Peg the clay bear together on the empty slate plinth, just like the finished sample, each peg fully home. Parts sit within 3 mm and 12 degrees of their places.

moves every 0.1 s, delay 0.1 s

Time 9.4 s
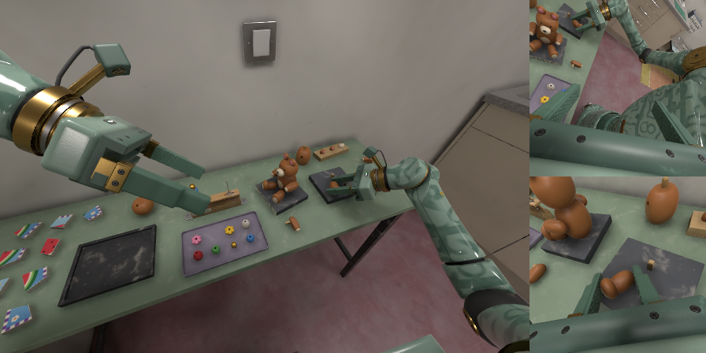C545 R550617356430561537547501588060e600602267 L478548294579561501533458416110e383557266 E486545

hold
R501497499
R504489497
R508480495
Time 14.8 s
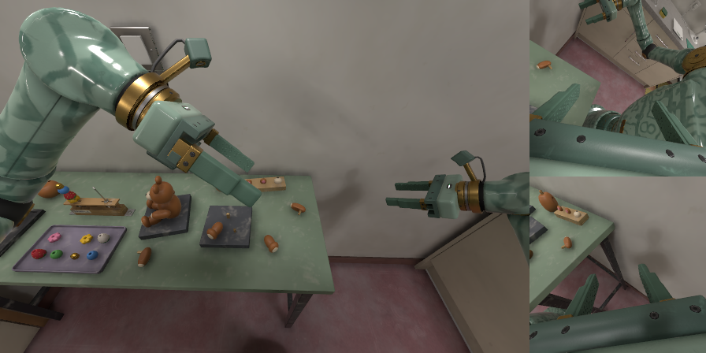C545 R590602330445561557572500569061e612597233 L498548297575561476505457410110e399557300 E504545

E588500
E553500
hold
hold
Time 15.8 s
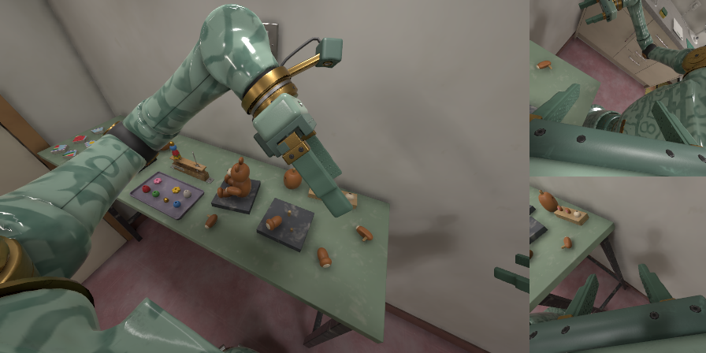C545 R620602289470561574593500538061e604597191 L522548293561561450472457414110e431557331 E526545

R446508509501478500500e500503512
R440509510501475500500e499504517
R436510510501473501500e499503522
R436509510501473501500e500502526
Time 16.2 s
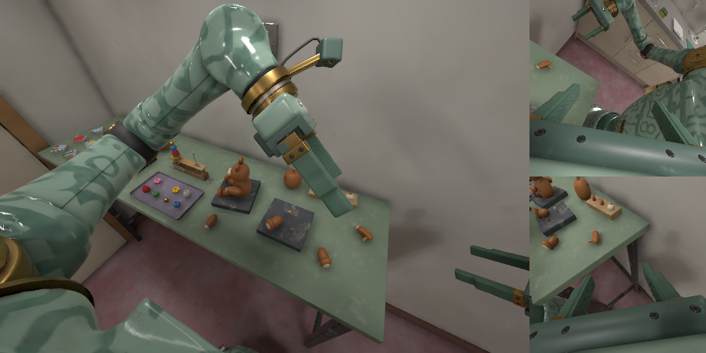C545 R599605293450560562578500563073e604598195 L522548293561561450472457414110e431557331 E526545

R437509509500473501500e499503530
R437510508500473501500e497502535
R437510508501472501500e494502538
R438509508501473501500e491501542
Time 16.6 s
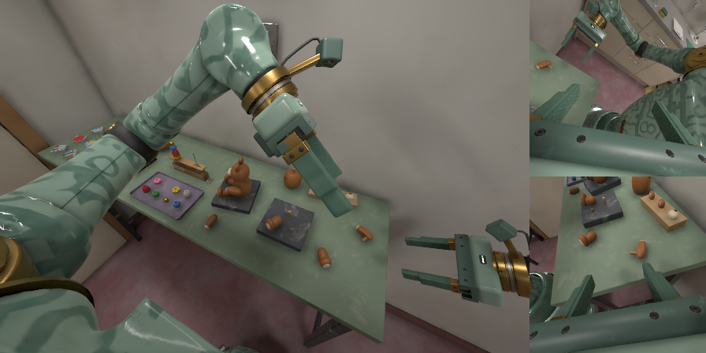C545 R572609297429559538547500588073e604599207 L522548293561561450472458414110e431557331 E526545

R439509508500473501500e488500546
R441509508500474501500e485498547
R448508507500477501500e484496542
R460506505500482500500e485496534
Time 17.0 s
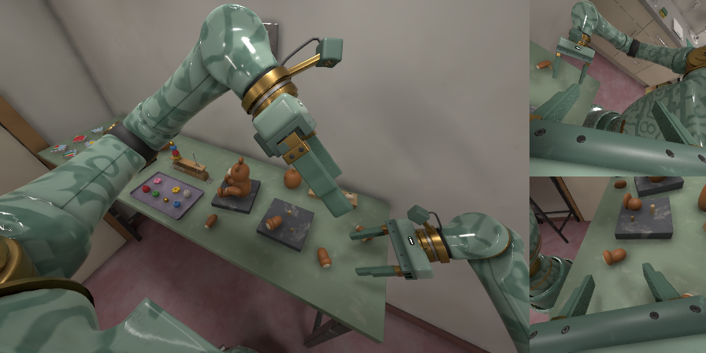C545 R546613300419558508509500600073e599599226 L522548293561561450472458414110e431557331 E526545

R478503503501490500500
R493501501
R500500500500500500500
hold
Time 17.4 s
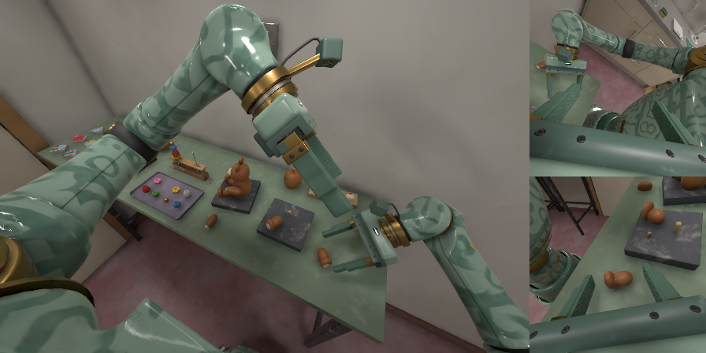C545 R535615301418557494492500600073e594598235 L522548293561561450472457414110e431557331 E526545

hold
R496507498
R493514497
R492517497
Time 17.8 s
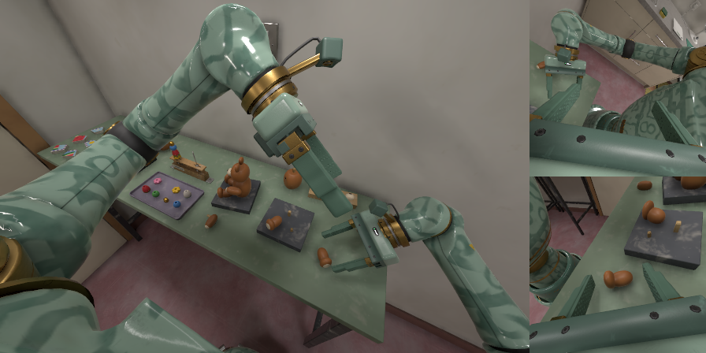C545 R535616301418557494492500600073e594598235 L522548293561561450472457414110e431557331 E526545

R494514498
R496508499
hold
hold
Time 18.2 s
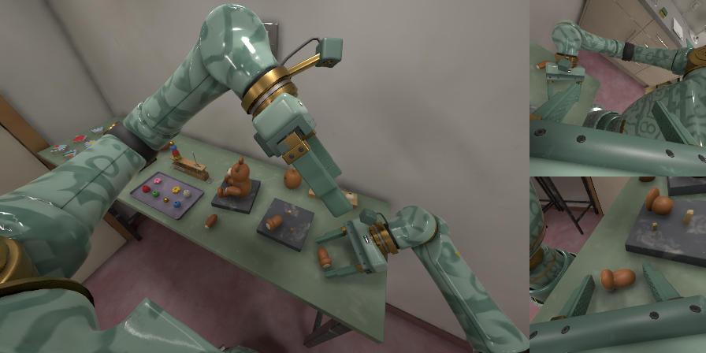C545 R532622300418557494492500600073e592600234 L522548293561561450472457414110e431557331 E526545

R500500500500499500460
R500500500500499500460
R500500500500500500460
R500499499500501500490
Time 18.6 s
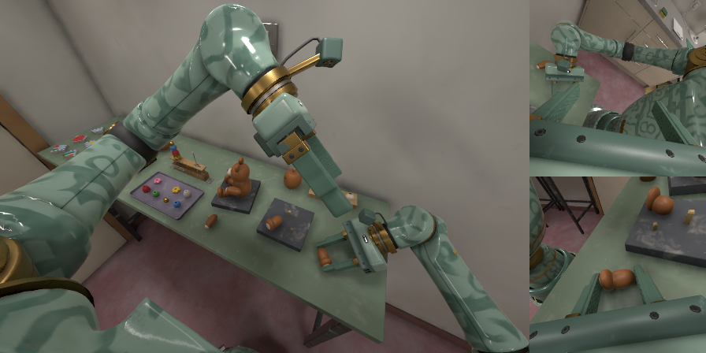C545 R532622301418557493491500600047e592600234 L522548293561561450472457414110e431557331 E526545

R500499499500500500490
R500499500500500500490
R500500500
hold
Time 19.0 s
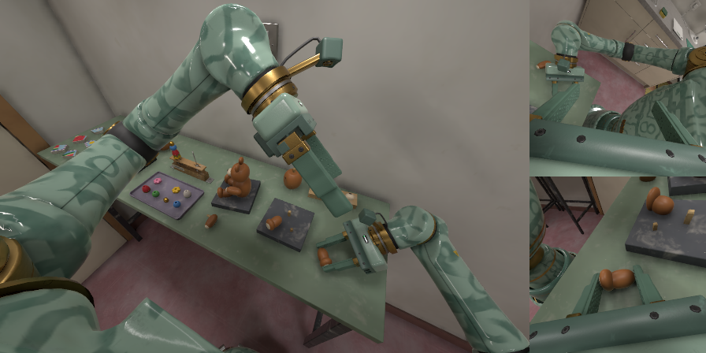C545 R532622301418557493492500600047e592600234 L522548293561561450472457414110e431557331 E526545

hold
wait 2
R497486502
R492474506500501500500
R479472517500503500500
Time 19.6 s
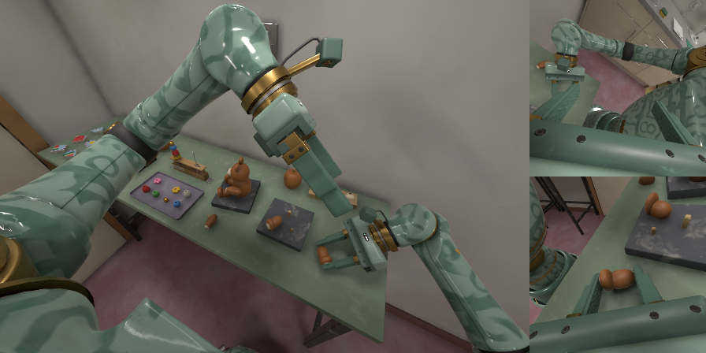C545 R531619301418557494492500600047e592600235 L522548293561561450472457414110e431557331 E526545

R467478527500505500500e476500525
R463483530500506501500
R467489527501506501500
R477499520501505500500
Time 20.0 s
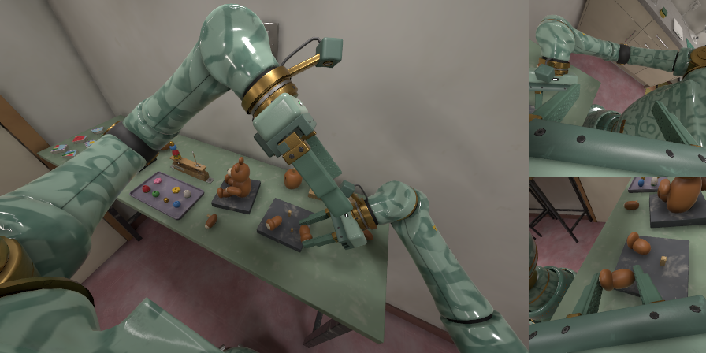C545 R519610312418557499499501600047e585598244 L522548293561561450472457414110e431557331 E526545

R485507512
R493507506500502500500
hold
hold
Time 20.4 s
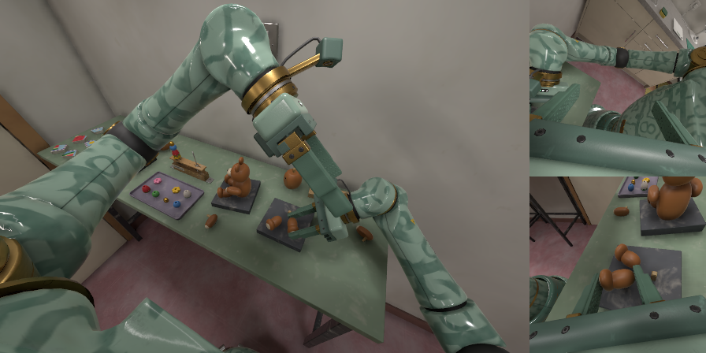C545 R513612317418557502503500600047e579598248 L522548293561561450472457414110e431557331 E526545

hold
R500501499
R500503499
R500504499
R500505500
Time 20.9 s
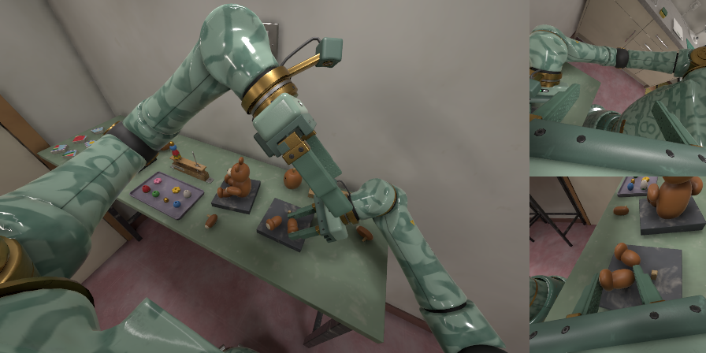C545 R513613317418557502503500600047e579599248 L522548293561561450472457414110e431557331 E526545

R500505500
R500505499
R500505499
R500504500
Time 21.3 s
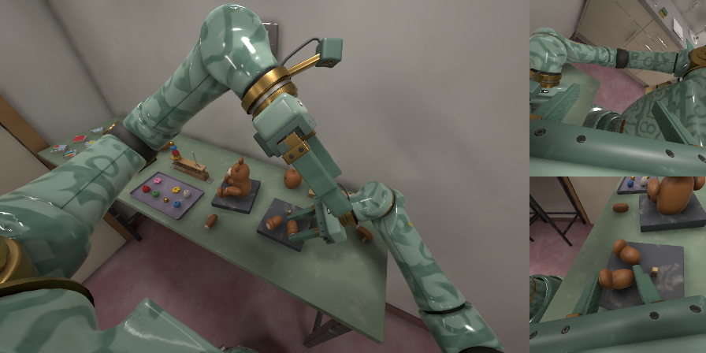C545 R513615317418557502503500600047e579599248 L522548293561561450472457414110e431557331 E526545

R500504500
R499504499
R500504499
R500502500
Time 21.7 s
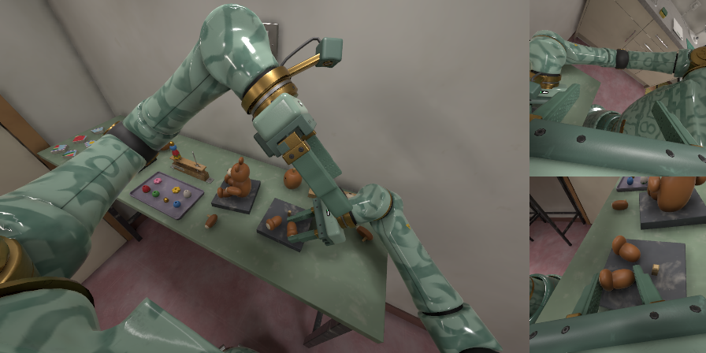C545 R513617317418557503503500600047e578600247 L522548293561561450472458414110e431557331 E526545

hold
hold
R500500500500500500500
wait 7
R500499500500500500517
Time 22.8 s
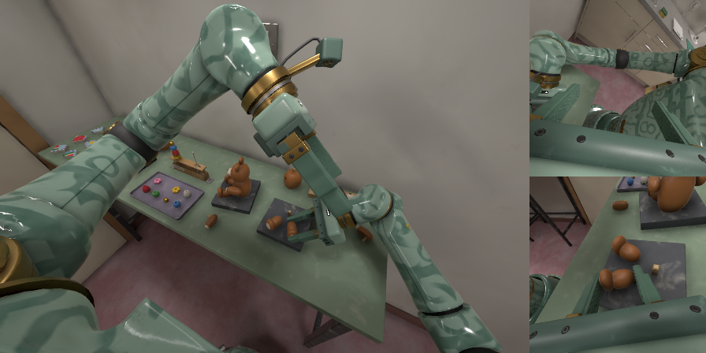C545 R513617317417556502503500600047e578600247 L522548293561561450472458414110e431557331 E526545

hold
hold
hold
hold
R503493499500500499500
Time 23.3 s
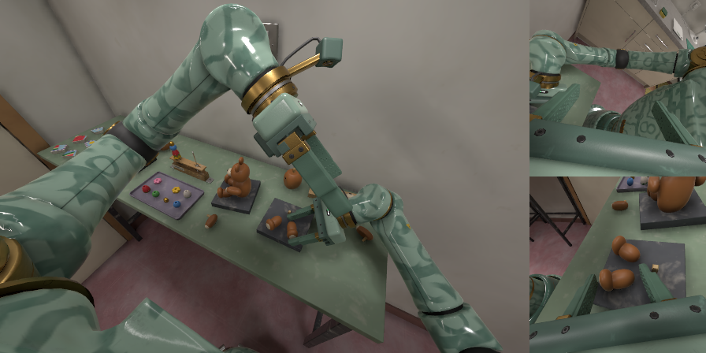C545 R513617317417556502503500600064e578600247 L522548293561561450472457414110e431557331 E526545

R508482499 L500500500500500500470
R516475497500501499500 L499507509502498502500
R523474495500504500500 L499519524504495505500
R531475491500508500500 L498530537506492508500
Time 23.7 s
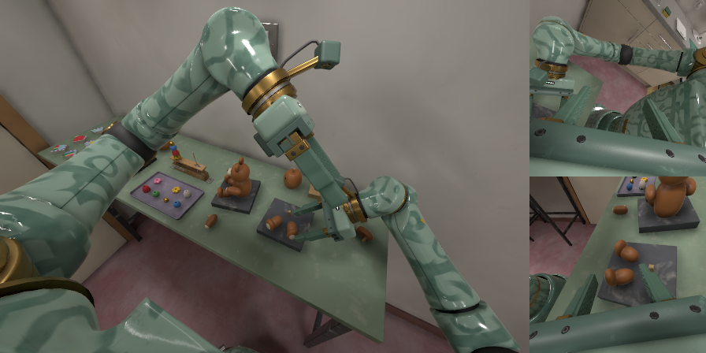C545 R518609316418558504504500600064e582598248 L522550296561563452474459413080e430557331 E526545

R539477486500512500500e522504475 L497537546508489509500
R546480483500514501500e523506468 L497539549510488510500
R549481481500516501500e524504464 L497540550510488511500
R551482481500516500500e523501463 L497540552510488511500
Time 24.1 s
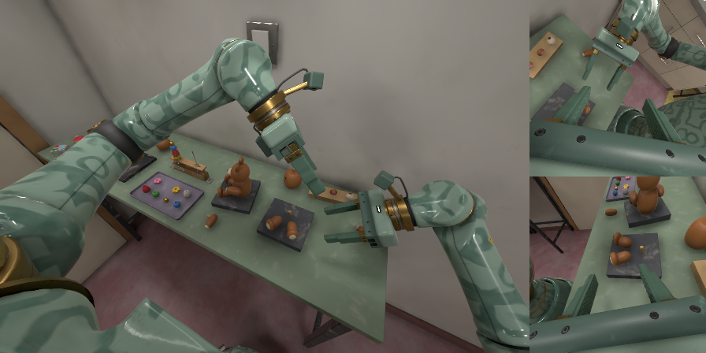C545 R535600310420557519523500597064e592598238 L522565315558575469493467406080e424556330 E526545

R552481481500517500500e521499463 L496540552510488511500
R552482481500517500500e519498465 L495540552510488511500
R551482482500516500500 L495540551510488511500
R544484484500514500500 L496539551510488511500
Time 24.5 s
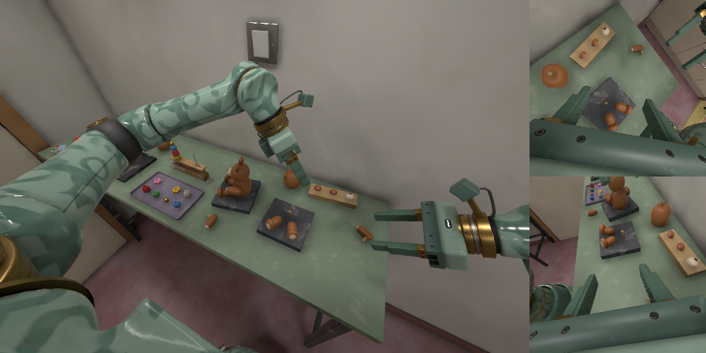C545 R557592303427557538546500589064e601598222 L520583337549587489514480403080e424555330 E526545

R536487487500511500500 L496538551510488511500
R523492492500507501500 L496535546509490510500
R510497497 L497529538508492508500
R501500499500501500500 L498519525506494505500
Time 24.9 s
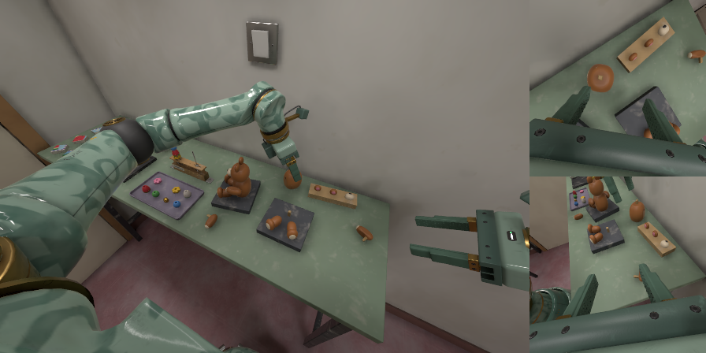C545 R570588298433557548558500581064e606596212 L518598357535593507531495405080e429556331 E526545

L499507511
hold
hold
hold
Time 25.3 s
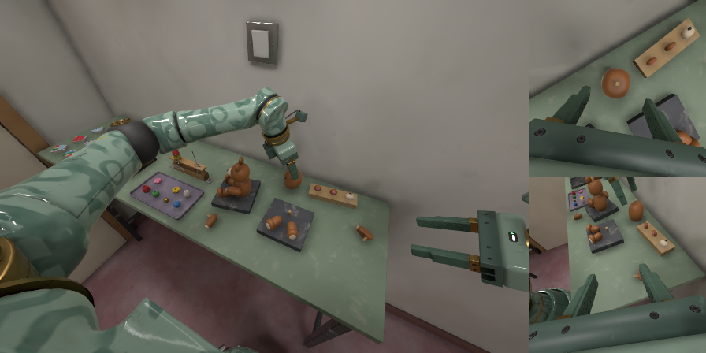C545 R570588298434557548559500581064e606596212 L518602362532594512534500406080e431557332 E526545

hold
hold
L500499499
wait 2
L504509502
L509518505
L511522505500501500500
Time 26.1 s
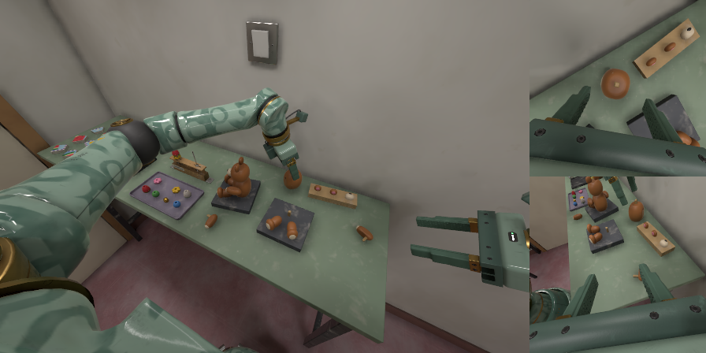C545 R570588298434557548559500581064e606596212 L519603362532594512534500406080e432557332 E526545

L509520505
R500499499 L506518503
L504515502
L503514501
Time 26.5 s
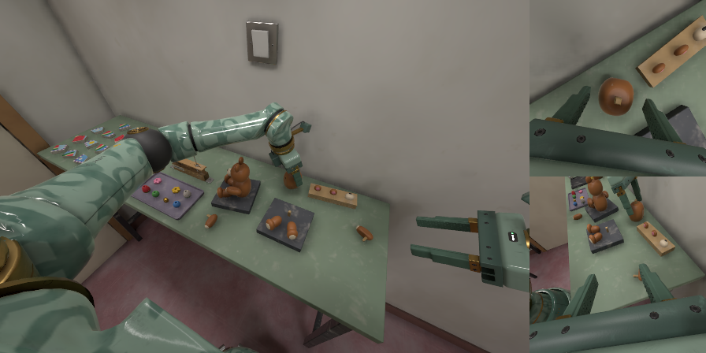C545 R570588298434557548559500581064e606596212 L523612364532594511534500406080e437561331 E526545

L502513501
L501507500
hold
hold
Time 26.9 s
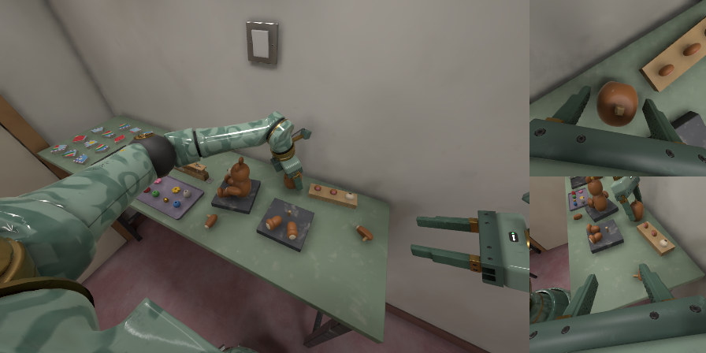C545 R571588298434557548559500581064e606596212 L523617365532594511534500406080e438564330 E526545

hold
L499500500500501500460
L499500500500501500460
L500499499500500500460
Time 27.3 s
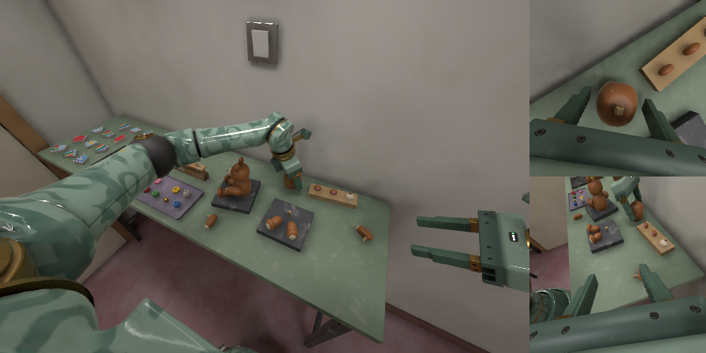C545 R571588298434557548559500581064e606596212 L523617365532594511533500406062e438564330 E526545

L500499499500500500460
L500499500500500500490
L500499500500500500490
L500499499500500500490
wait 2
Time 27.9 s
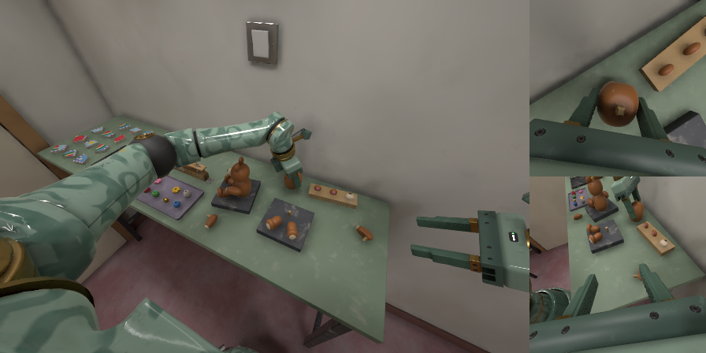C545 R571588298434557548559500581064e606596212 L524617365532594511533500406055e438564330 E526545

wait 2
L498485496
L496471491500499500500
L494465486500493500500
L493470482500486500500
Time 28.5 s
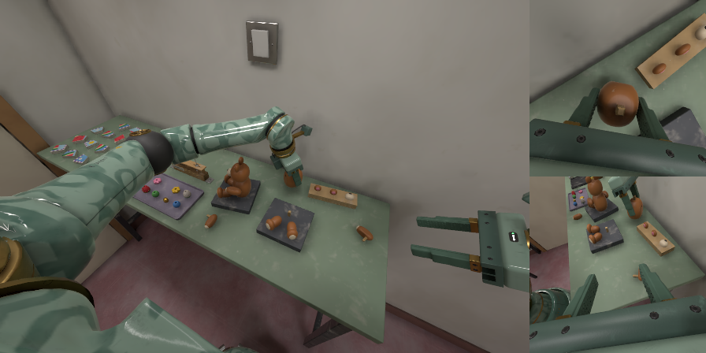C545 R571588298434557548559500581064e606596212 L523611363532594511534500406055e437561331 E526545

L495479482500477500500
L496489483500470500500
L497495484500466500500
L498497485500465500500e510493502
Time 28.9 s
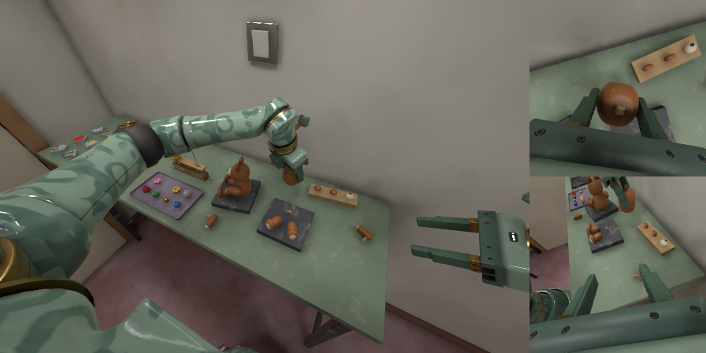C545 R571588298434557548559500581064e606596212 L520603356527594521561500421055e434558332 E526545

L498498486500465500500e513483504
L497498487500464500500e516476505
L497498486499464500500e518476504
L497498486499465500500e520475503
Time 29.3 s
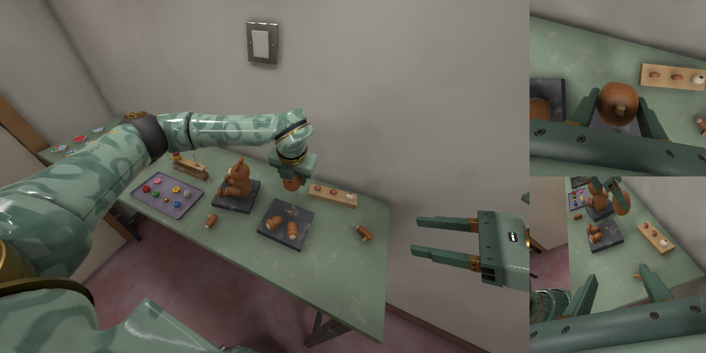C545 R571588298434557548559500581064e606596212 L519602350513594532592500461055e439552333 E526545

L497498486500465500500e522475502
L496498486500464500500e522482500
L496497485500464500500e520487499
L497498484499465500500e520492498
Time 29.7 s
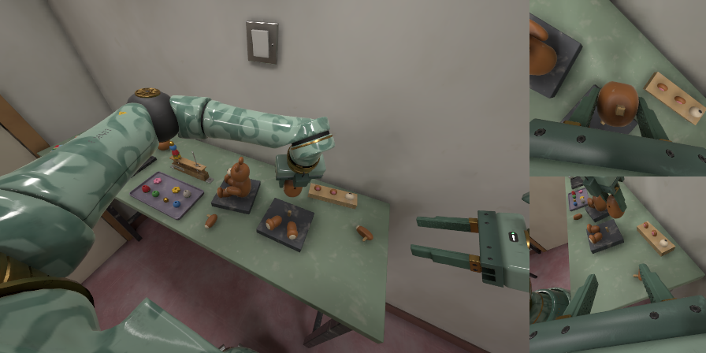C545 R571588298434557548559500581064e606596212 L518602345496594534599500513055e448543334 E526545

L497498484500465500500e520496497
L497498483500465500500e517495497
L497499483500467500500e515497497
L498499484500470500500e511501498
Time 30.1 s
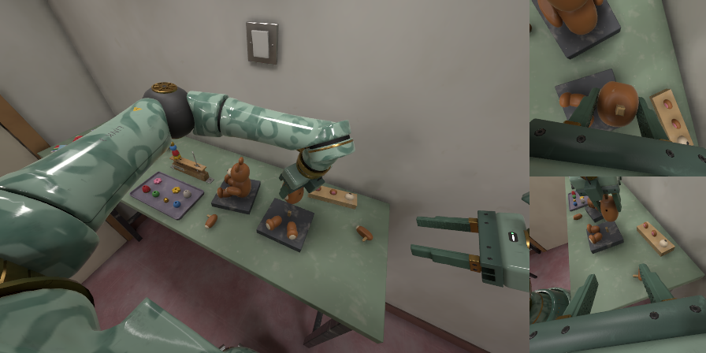C545 R571588298434557548559500581064e606596212 L517601338480594527580500560055e456540333 E526545

L498500486500475500500
L498502489500481500500
L499506491500486500500
L499510493500491500500
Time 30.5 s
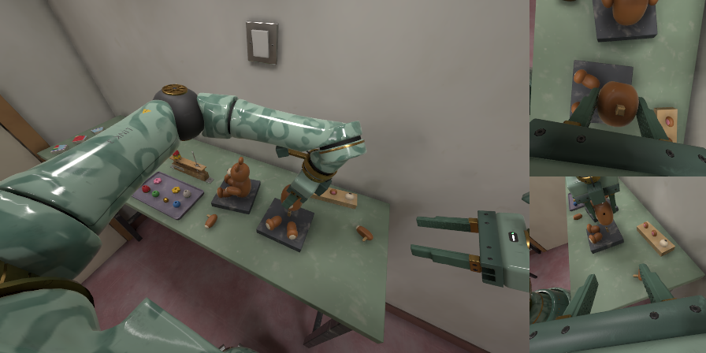C545 R571588298434557548559500581064e606596212 L516602332471594518552499585055e460542332 E526545

L500508496500495500500
hold
hold
hold
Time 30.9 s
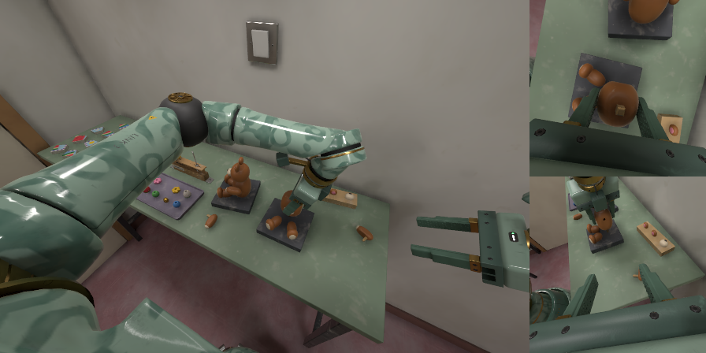C545 R571588298434557548559500581064e606596212 L516605330469594515544500590055e461545332 E526545

hold
hold
L499499500
hold
L499499500
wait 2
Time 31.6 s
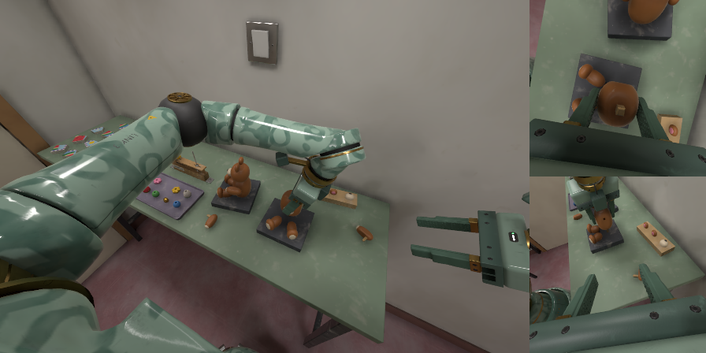C545 R571588298434557548559500581064e606596212 L515605331469594515544500590055e460544332 E526545

hold
L499501500
L498503500499501500500
L498504500
L498503500
L499504500
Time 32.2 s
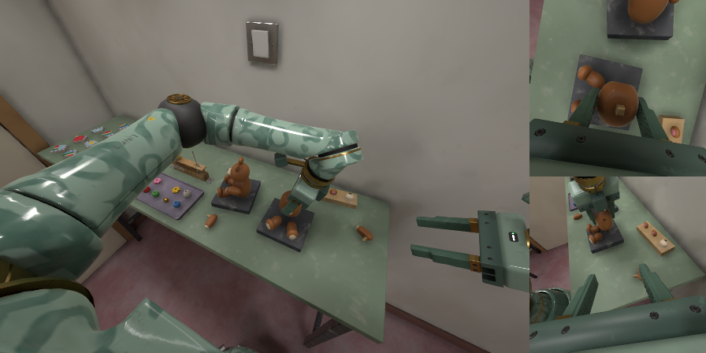C545 R571588298434557548559500581064e606596212 L515606331470594515545501589055e460545332 E526545

L500504500
L500505499
L499505500
L499505500
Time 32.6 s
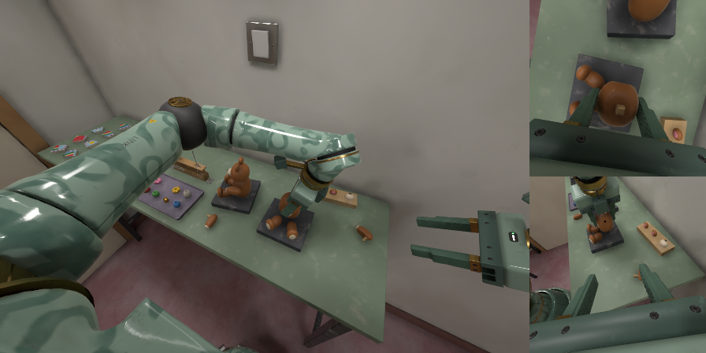C545 R571588298434557548559500581064e606596212 L515608331470594515545501589055e460547332 E526545

L500504500
L500504500
L500504500
L499505500
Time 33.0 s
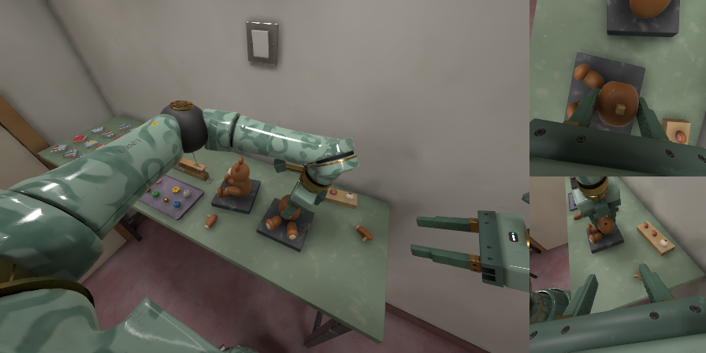C545 R571588298434557548559500581064e606596212 L515610331470594514545501589055e460548332 E526545

L499505500
Le501498500
hold
hold
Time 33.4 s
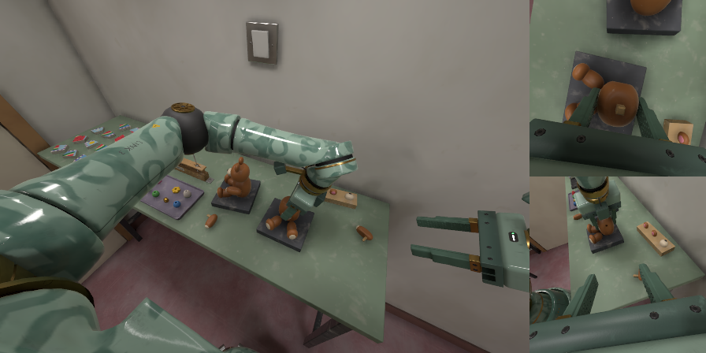C545 R571588298434557548559500581064e606596212 L515612331470594515545500589055e460549332 E526545

L500499500
hold
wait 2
L500500500500500500515
hold
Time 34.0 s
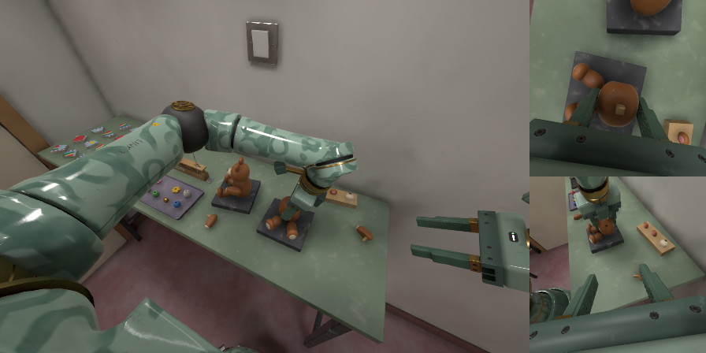C545 R571588298434557548559500581064e606596212 L515612331470594515545501589055e460548332 E526545

hold
hold
R499499500500500500509 L499498499
R487500502500499500500 L501488499
R472502506 L502476499
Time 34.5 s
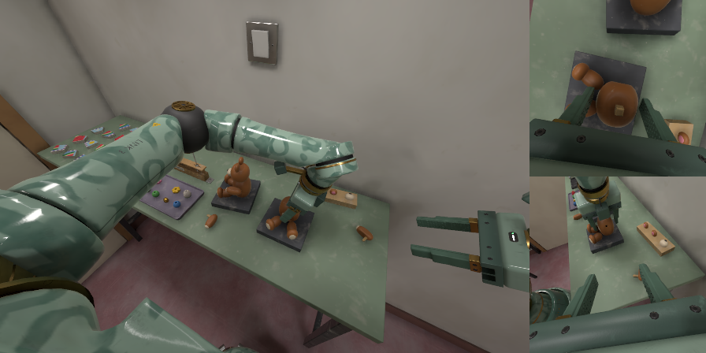C545 R570588298434557548559500581072e606596212 L515612331469594515545501589070e460548332 E526545

R457504510500498500500 L500467506502504499500
R447505512500498500500e479513524 L494464516503509499500
R442506513500497500500e474514527 L485465529504515498500
R441508514500497500500e472512526 L476468540506521498500
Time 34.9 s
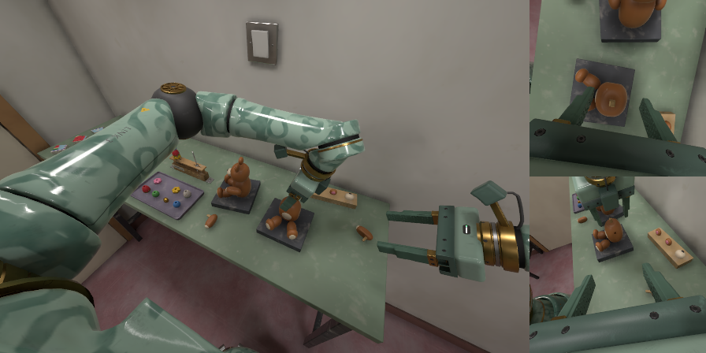C545 R554589302432557546556500583073e600600219 L514599334471594519550498586070e458539332 E526545

R440509514500497500500e471511525 L466470542508525497500
R441510514500497500500e469510525 L460472537508527497500
R441512514500497500500e467509524 L454474533508528497500
R442513514500497500500e473504522 L452477529509528497500
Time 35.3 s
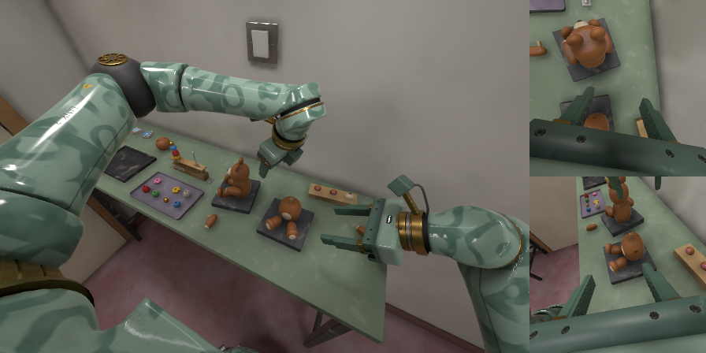C545 R529593308430557543552500585073e588605230 L501587351485592536577488563070e437530333 E526545

R442513514500497500500e480498523 L450478526509529497500
R442514515500498500500e480496524 L450478523509529497500
R443515515500498500500e478495524 L448479519509529496500
R443516514501497500500e473496522 L446481514509529496500
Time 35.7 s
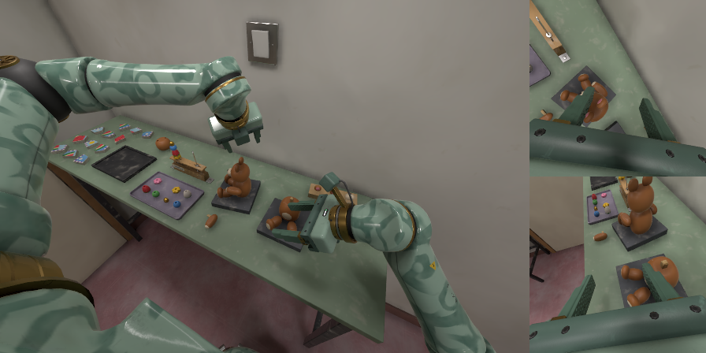C545 R504599314428558540549500587073e577605240 L481577362508587549595478524070e405530323 E526545

R443517514501497500500e472494522 L445482507509528497500
R444518514500498500500e467494521 L446484501508526497500
R446519514500498500500e468491520 L456488496507521498500
R448519513500498500500e472487522 L467493494505516498500
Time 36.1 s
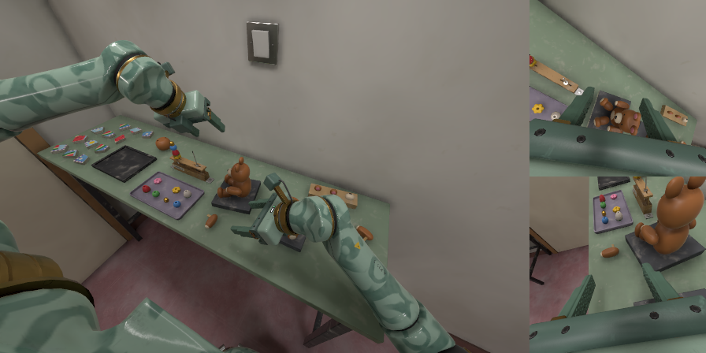C545 R480606320427558537545500589073e565602250 L458570366534579551594473481070e378538300 E526545

R458517511500498501500e479486520 L482497495503509499500
R469513508e484488515 L493499498
R484508505e490492508
R495503502500500500500
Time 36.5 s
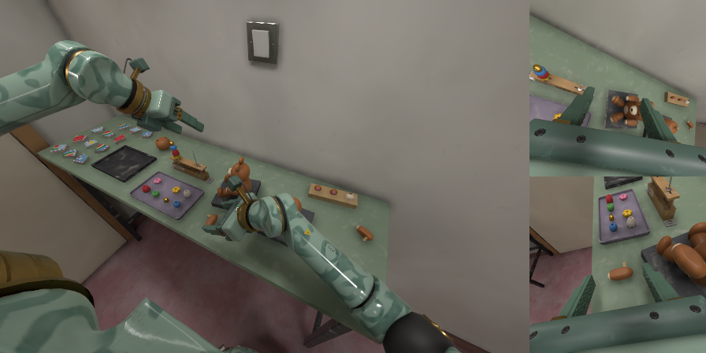C545 R460613324426557534542500591073e554596258 L449568364543576549590472465070e372541290 E526545

hold
hold
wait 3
R501500500
hold
